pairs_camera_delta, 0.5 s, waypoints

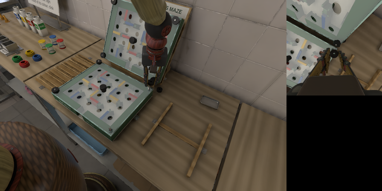R 37 -68 679, -3 53 85, 100 6 -1, 30. Base. Camera 1453, 5 -65 -76

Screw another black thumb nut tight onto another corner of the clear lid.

position x=-8 y=+5 z=+9 rotation rx=+0.0 ry=-0.6 rz=+0.0 grip=-7 | base forward=+0 left=+0 turn_left=+0.0
